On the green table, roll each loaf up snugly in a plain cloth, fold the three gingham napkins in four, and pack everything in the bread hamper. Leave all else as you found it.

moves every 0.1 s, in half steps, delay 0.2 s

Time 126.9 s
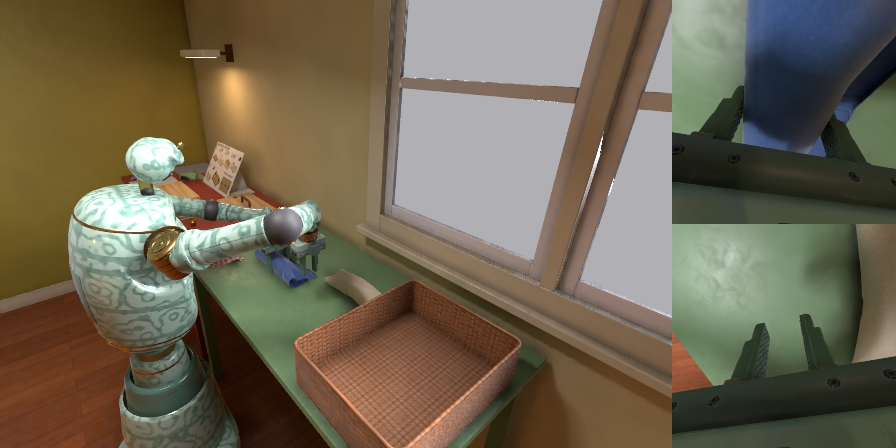C525 R474670514500600500579500561033e465594445 L440701569516597482579498561072e364651606

L503456503
L504458504
L506460505
L509460505
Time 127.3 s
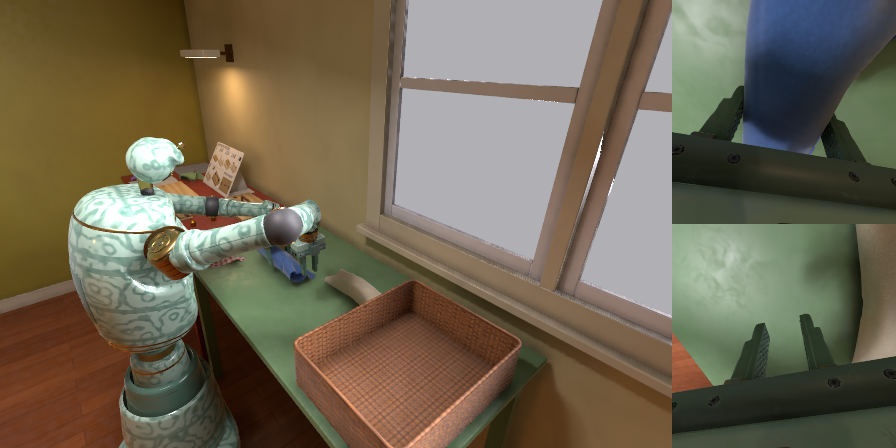C525 R474670514500600500579500561033e465594445 L441693569516597482579498561072e366647608

L509460505
L510462507
L507470507
L506480505
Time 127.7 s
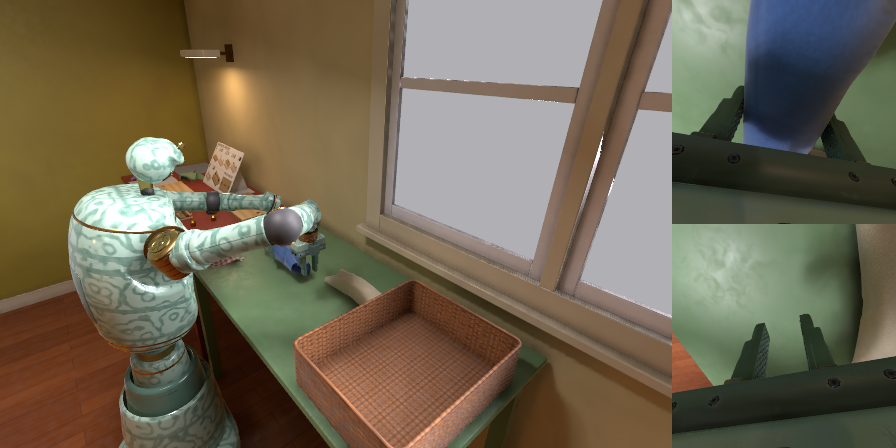C525 R474670514500600500579500561033e465594445 L443685570516597482580498561072e367642608

L503488503
hold
hold
hold
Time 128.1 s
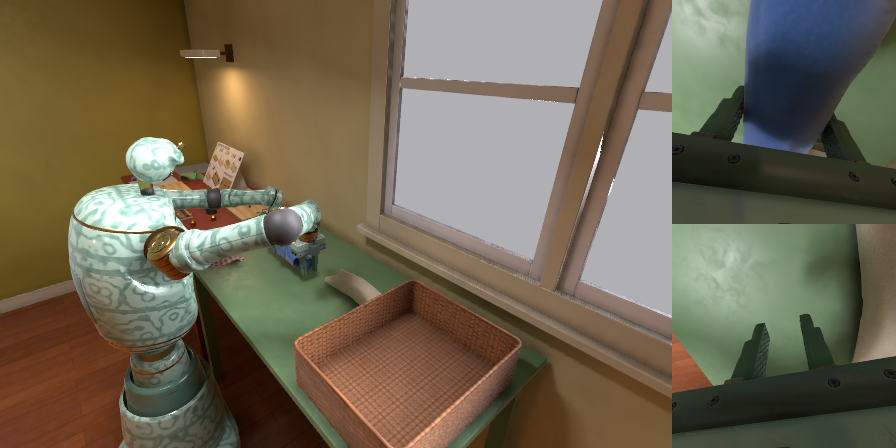C525 R474670514500600500579500561033e465594445 L444681572516597482580498561072e369639608

hold
hold
hold
hold
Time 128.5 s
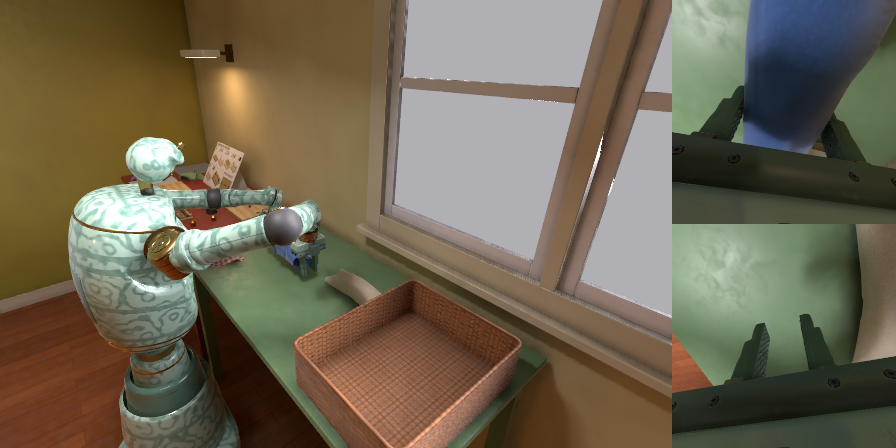C525 R474670514500600500579500561033e465594445 L444681572516597482580498561072e369639608

hold
hold
hold
hold
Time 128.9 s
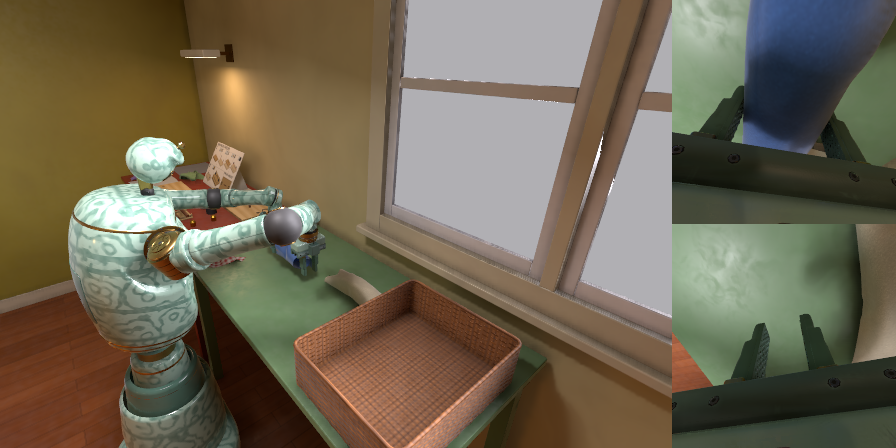C525 R474670514500600500579500561033e465594445 L444681572516597482580498561072e369639608

hold
hold
hold
hold
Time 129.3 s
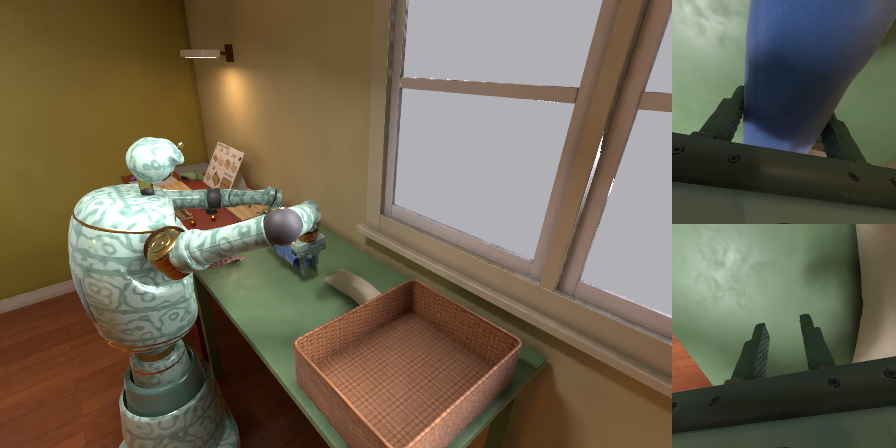C525 R474670514500600500579500561033e465594445 L444681572516597482580498561072e369639608

hold
hold
hold
hold
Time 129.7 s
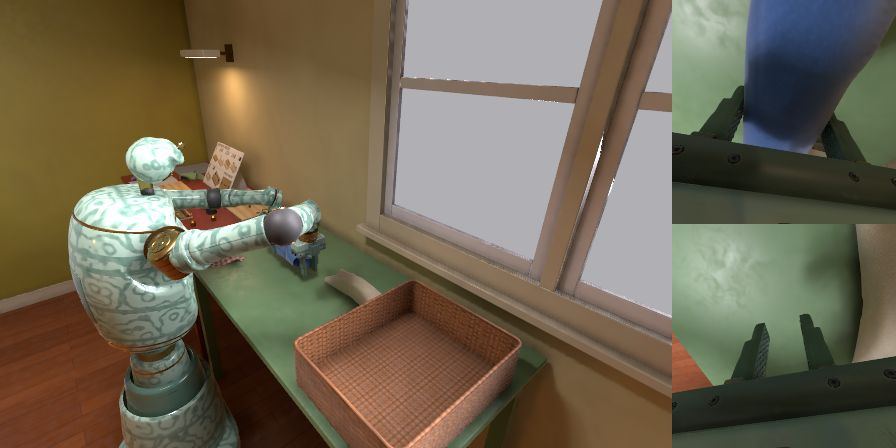C525 R474670514500600500579500561033e465594445 L444681572516597482580498561072e369639608

hold
hold
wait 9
L506498505
L512498514
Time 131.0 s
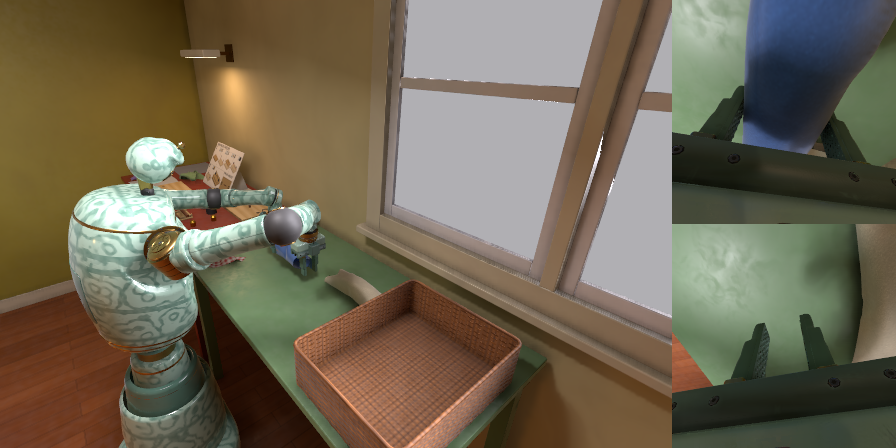C525 R474670514500600500579500561033e465594445 L444681572516597482580498561072e369639608

L518498519
L522500520
L525504523
L525506523
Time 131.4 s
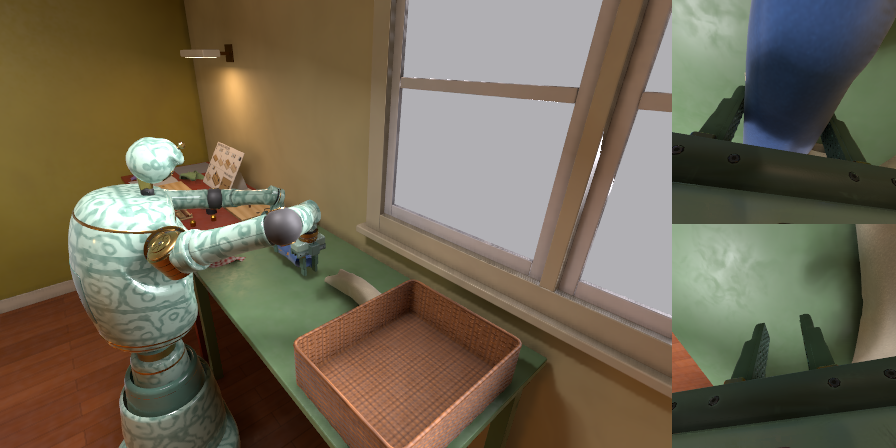C525 R474670514500600500579500561033e465594445 L447681574516597482580498561072e370639607

L523512519
L522516517
L521520516501502499500
L519522518503502497500
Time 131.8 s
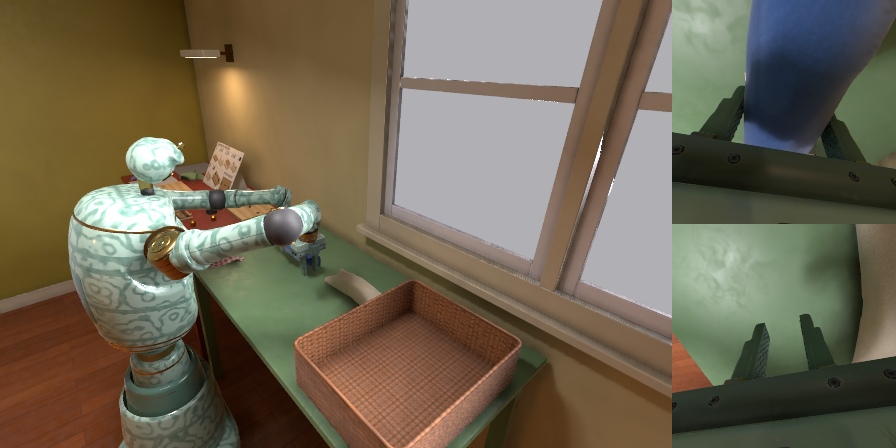C525 R474670514500600500579500561033e465594445 L453683579516597482580498561072e373639604

L519524515
L518522513
L518524513501498499500
L516524515503498497500
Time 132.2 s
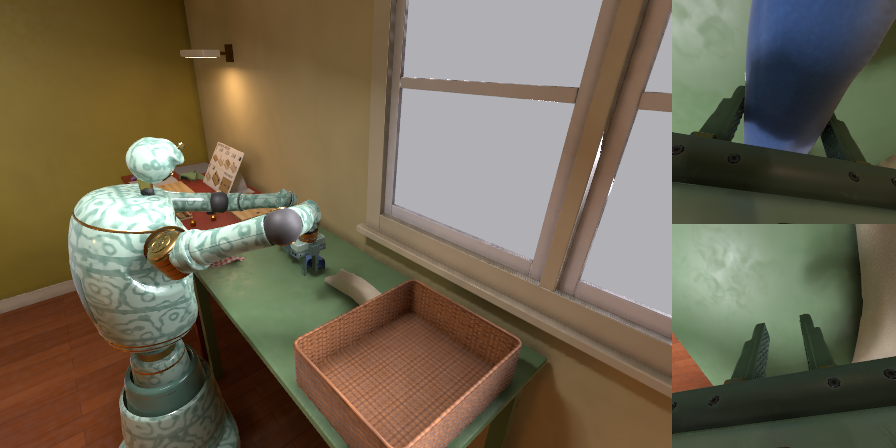C525 R474670514500600500579500561033e465594445 L457689583517597482580497560072e376641601

L518524513
R499498499 L519522515
L519522515501500496500
L521518516
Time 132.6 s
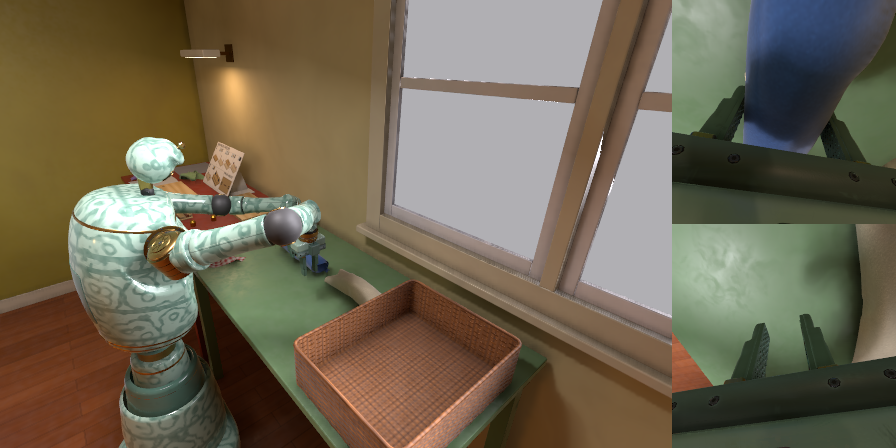C525 R474670514500600500579500561033e465594445 L461695586518597483580496560072e379642596

L523516519503500497500
L525512517503500497500
L519508515503500497500
L512504511503500497500
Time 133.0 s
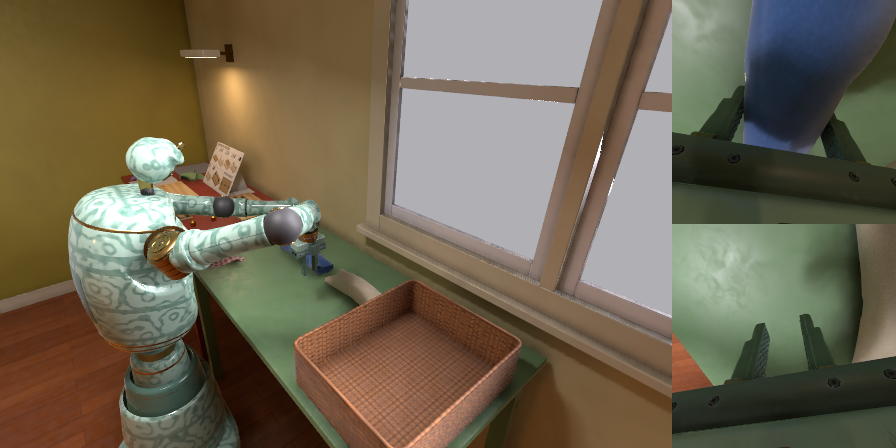C525 R474670514500600500579500561033e465594445 L466700589520597484580494560072e383641590

L507500507
hold
hold
hold
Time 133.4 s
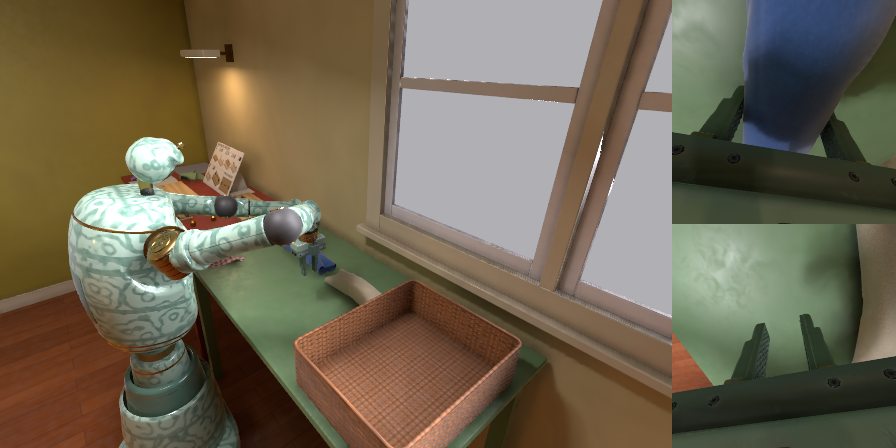C525 R474670514500600500579500561033e465594445 L469701592521597485580492560072e388638584

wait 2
L500500500500500500490
L499500499500500500492
hold
L499500501501500499528
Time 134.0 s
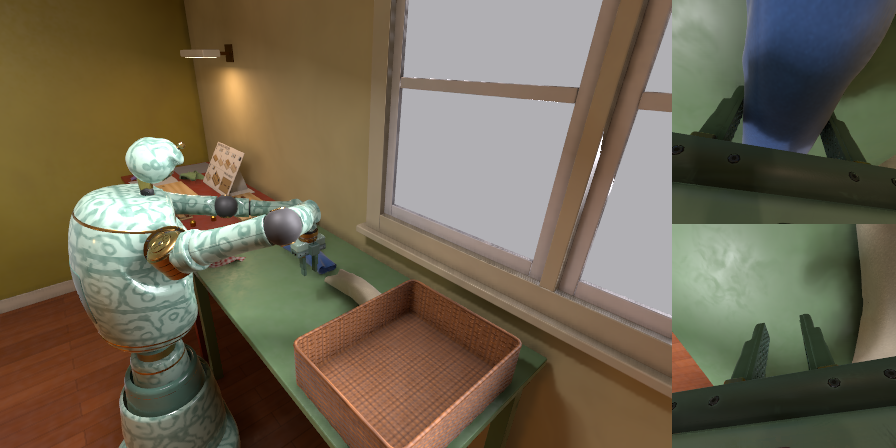C525 R474670514500600500579500561033e465594445 L470701592521597485580492560071e388638583

hold
L500498500500498500500
hold
hold
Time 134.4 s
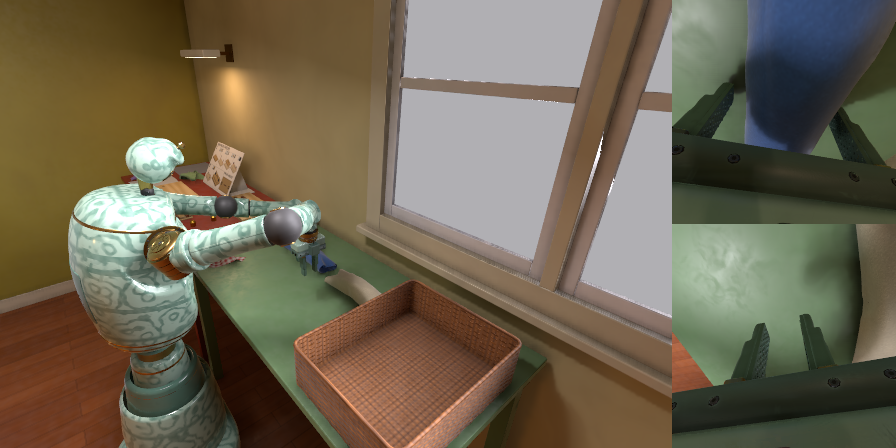C525 R474670514500600500579500561033e465594445 L469701592522597486580491560099e387639585

hold
hold
hold
L493476505
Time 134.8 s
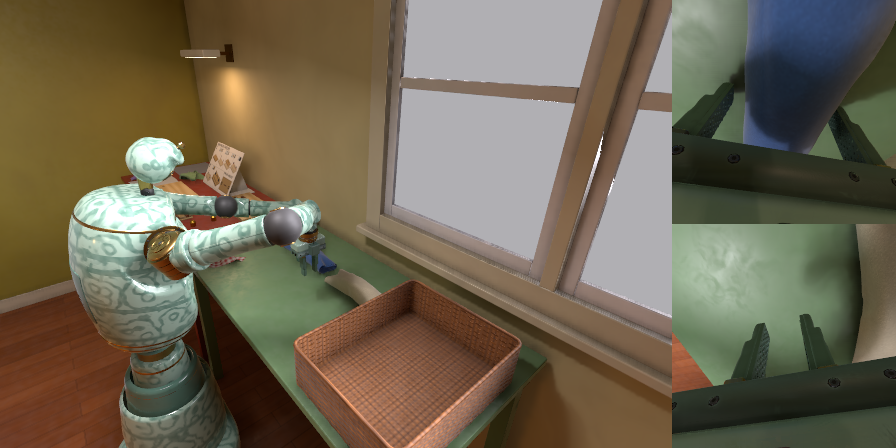C525 R474670514500600500579500561033e465594445 L470701592521597486579491561099e388638584

L488450508
L480426506500502500500
L472416504500500500496
L454418506502496504500
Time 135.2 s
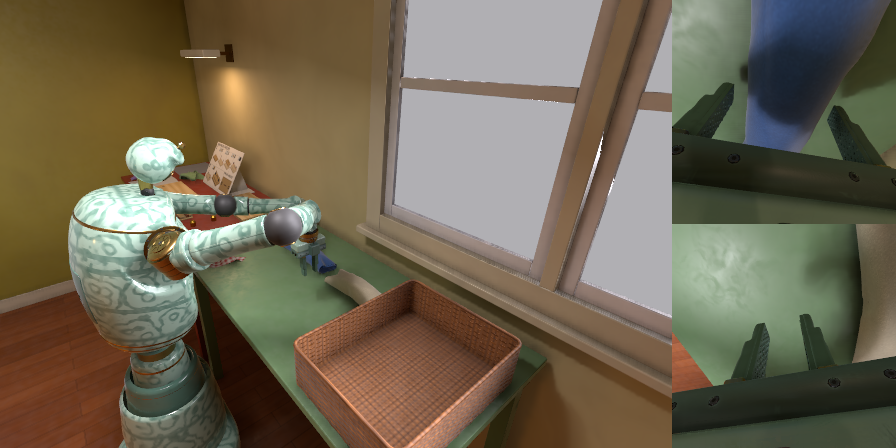C525 R474670514500600500579500561033e465594445 L468696593522597486579491561099e385638589

L435430514502494507495
L426446527502492510500
L420462537500492511496
L417470543500492511500
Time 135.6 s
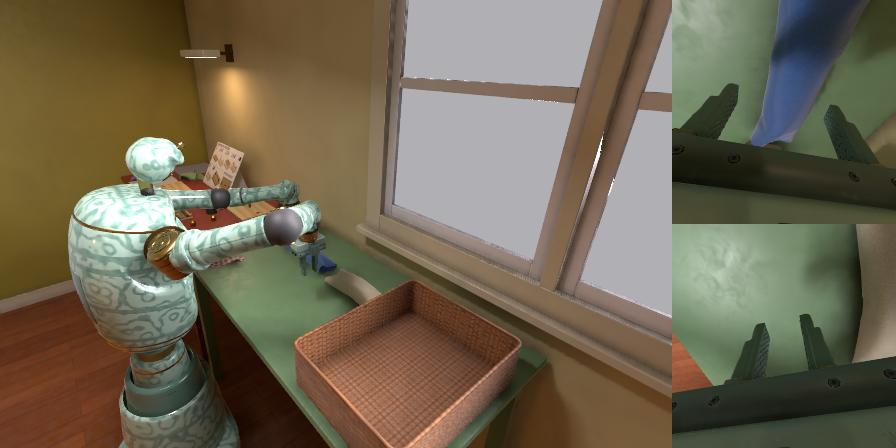C525 R474670514500600500579500561033e465594445 L459679595520597488578492562091e376636602

L416476547502492510496
L414480549502492510500
L414482549500492511496
L414484549500492511500
